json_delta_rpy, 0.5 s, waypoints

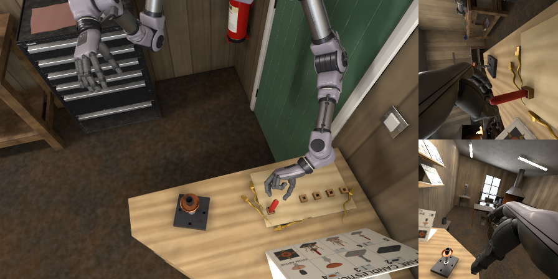R 503 -147 538, 22 52 -83, 88 26 40, 96, tips 15 -12 123, 26 105 124, 5 106 125, -16 106 122, -40 102 103. L 463 432 142, 76 10 -64, -12 99 1, 41, tips 16 -19 124, 23 -75 126, 5 -75 125, -11 -40 66, -27 -38 60. Base. Camera 875 360 1100, -46 -24 -85, -43 90 -1

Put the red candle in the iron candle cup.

{"right": {"thumb": {"thumb_x": 0.0, "thumb_y": 0.1, "thumb_z": 0.0}, "index": {"index_x": 0.0, "index_y": -0.1, "index_z": 0.0}, "middle": {"middle_x": 0.0, "middle_y": -0.1, "middle_z": 0.0}, "ring": {"ring_x": 0.0, "ring_y": -0.1, "ring_z": 0.0}, "little": {"little_x": 0.0, "little_y": -0.1, "little_z": 0.0}}, "left": {"position": {"x": 17.2, "y": 3.8, "z": -41.0}, "rotation": {"roll": -0.4, "pitch": 0.0, "yaw": 0.3}, "thumb": {"thumb_x": -0.1, "thumb_y": 0.0, "thumb_z": 0.0}, "index": {"index_x": 0.3, "index_y": -0.5, "index_z": -0.8}, "middle": {"middle_x": 0.0, "middle_y": 0.2, "middle_z": -0.2}, "ring": {"ring_x": -0.1, "ring_y": 0.0, "ring_z": 0.1}, "little": {"little_x": -0.1, "little_y": 0.1, "little_z": -0.3}}, "base": {"forward": 0.0, "left": -0.1, "turn_left": 0.0}}
